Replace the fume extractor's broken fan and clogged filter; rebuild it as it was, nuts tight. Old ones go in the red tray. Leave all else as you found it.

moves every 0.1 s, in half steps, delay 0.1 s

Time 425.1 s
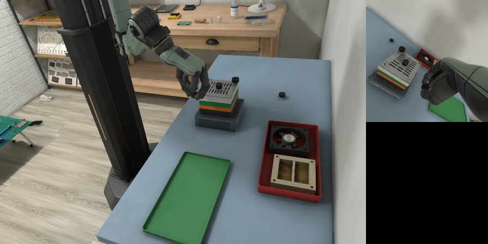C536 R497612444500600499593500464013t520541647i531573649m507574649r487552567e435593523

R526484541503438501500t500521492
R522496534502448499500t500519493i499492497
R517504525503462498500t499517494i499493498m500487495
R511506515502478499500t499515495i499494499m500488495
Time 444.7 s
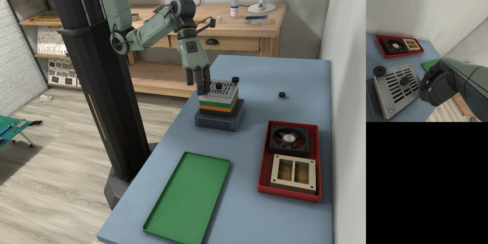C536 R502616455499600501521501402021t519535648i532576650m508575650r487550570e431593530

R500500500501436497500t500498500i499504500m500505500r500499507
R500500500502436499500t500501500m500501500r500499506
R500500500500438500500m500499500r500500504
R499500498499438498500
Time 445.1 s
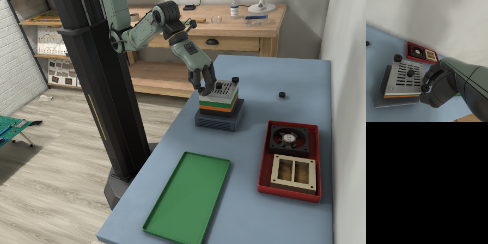C536 R503616455499600501565501424030t519532648i531581650m508581650r487548578e428593534

R497500499501436497500r500500501
R499500498502434499500r500500501
R499500498500428500500
R499500498500426500500i500497499m500499500
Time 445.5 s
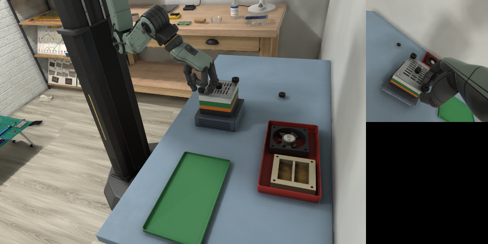C536 R502616455500600500594500465029t519532648i531581650m508581650r487549579e432593530

R499500498501432502500t500504500i500494499m500495500
R502500499501444502500i500495500
R500500500503466501500t500504500i500496500m500495500
Rt500503500i500497500m500496500
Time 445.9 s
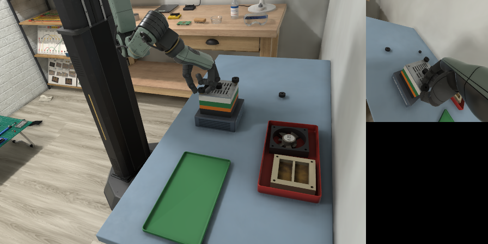C536 R503616454500600499599500511021t519535648i531576650m508576650r487549579e438593518

Rt500503500i500499500m500499500
Rt501510497i499495498m500495497r500500499
R500500500500502500500t502522493i498489496m499489495r500500496
R500500500500520500500t503526490i498486495m499486494
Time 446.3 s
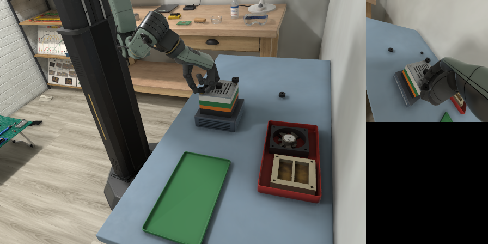C536 R502616454500600500599500513017t520538648i531574649m508575649r487549579e439593516

R501500502500544500500t502522492i498488496m499489495r500500496
R501500502500562500500t502515495i498491497m500492497r500500497
R501500502498572501500t502516495i498491498r500500497
R501500502498574501500t503518494r500501497
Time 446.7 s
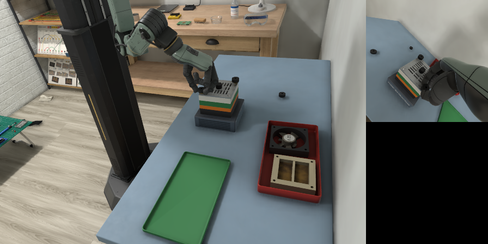C536 R502616454500600501597501477015t519539648i531573649m508573649r487549574e435593523

R501500502500570500500t503520493i498490497m500491496r500501497
R500500500500566500500t503520494r500501497
R500500500498564501500t503518495i498491497m499491497r500501497
R501500502498562501500t503516495i498492497m499492497
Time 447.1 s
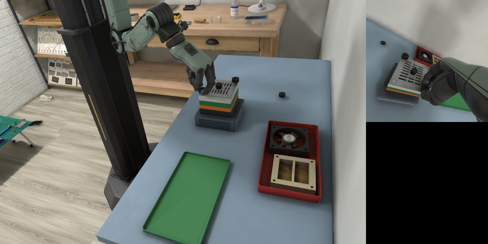C536 R502616455500600501573501431015t519539648i531573650m508573649r487550570e430593533

R501500502498562501500t503515496i499493498m500493498r500501498
R500500500498562501500t503513496m500494498
R500500500500564500500i499493498
R500500500500568500500t502512497i498494498m500495498
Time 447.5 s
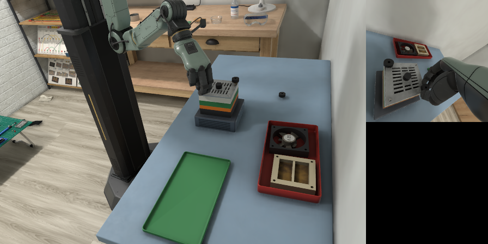C536 R503616455500600500533500406015t519538648i531573650m508573650r487551567e428593533

R502500499500568500500t501508498i499496499m500496499
R502500499500558500500t500503499i500498499m500499499
R502500499501544502500t500500499i501500500m500501500
R500500500501508502500t501500500i500501500
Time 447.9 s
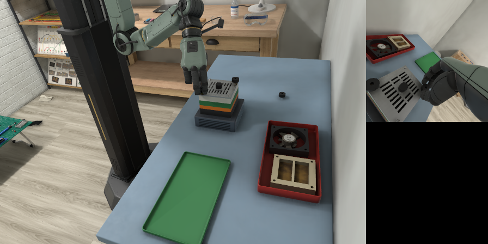C536 R503616455501600500486500401017t518537648i531573650m508574650r487551567e434593528

R500500500501470502500t501500500i500502500m500501500
R498500501500444500500t501500500m500501500
R498500501502432499500t500498500i500504500m500503500
R500500500500430500500t499495500i500505500m500506500r500499504
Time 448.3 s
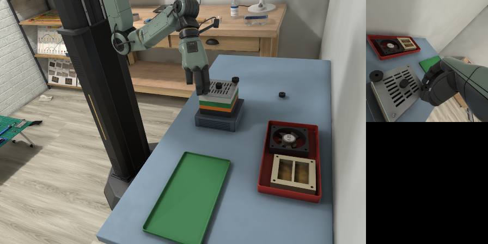C536 R502616455500600501512501401020t520536648i532575650m508575650r487551567e432593529

R500500500499434498500i499504500m500506500r500497507
R500500500499436498500t500498500m500503500r500497508
R499500498499436498500r500499507
R499500498501438497500r500500505
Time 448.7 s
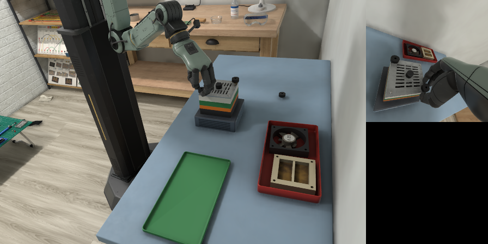C536 R503616455499600500558501419030t519532648i531580650m508581650r487548575e428593534

R499500498502436499500
R500500500500434500500t500499500r500500502
R500500500500432500500t500503500i500497500m500497500
R499500498502428499500t500504500i500496500m500495500
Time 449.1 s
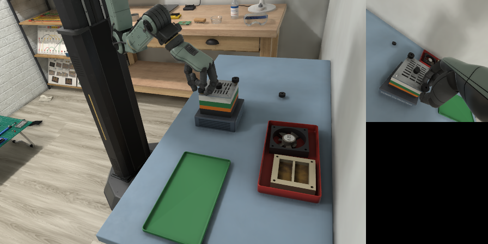C536 R503616455499600500590500457029t519532648i531580650m508581650r487548579e431593531

R499500498502428499500i500496500
R499498498501436502500t500503500i500496500m500495500
R499498498501456502500t500503500i500497500
R500500500503500501500t500503500i501500500m501500500
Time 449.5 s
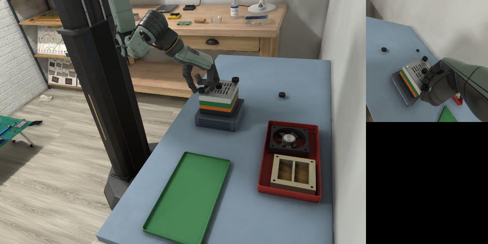C536 R502616454500600499600500505020t519536648i531575650m508575650r487548580e437593520

R499500503503542501500t501506499i499496499m500497499r500500499
R499500503500564500500t502518494i498490497m499491496r500500497
R501500502498574501500t503526490i498486495m499486493r500500496
R501500502500574500500t503522492i498488496m500488495r500500496
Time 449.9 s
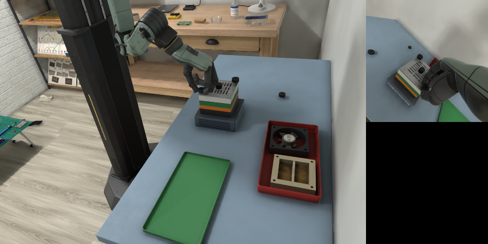C536 R502616454499600501597501474015t519539648i531574650m508574649r487548578e435593524

R500500500499570498500i498488496r500500496
R500498500497566499500t504521493r500500497
R501498502498564501500t503520494i498489497m499489496r500500497
R501500502498564501500t503519494i498490497m499490496r500501497
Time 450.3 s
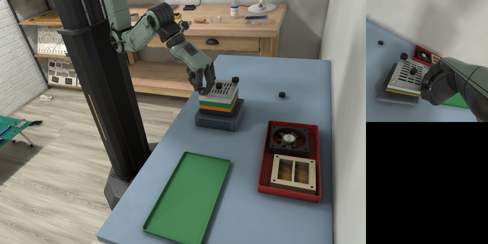C536 R502616455500600501570501429015t519539648i531573649m508573649r487548573e429593533

R500500500498564501500t503517494r500501497
R500500500500562500500t503514496i498492498m500492497r500501497
R502500499500564500500t503512497i498493498m500493498r500501498
R502500499500568500500m500494498r500501498
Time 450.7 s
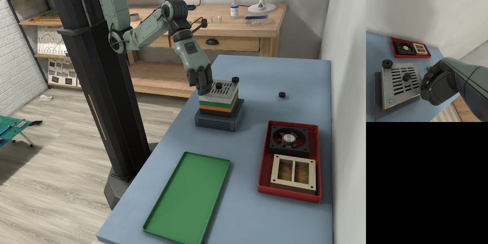C536 R503616455500600501529501404015t519539648i531573650m508573649r487550569e428593533

R502500499500566500500t501508498i499496499m500496499r500501500
R502500499501556502500t500502500i500499500m500500499r500499501
R500500500501534502500t500500499i500501500m500501500r500499501
R500500500501494502500i500501500
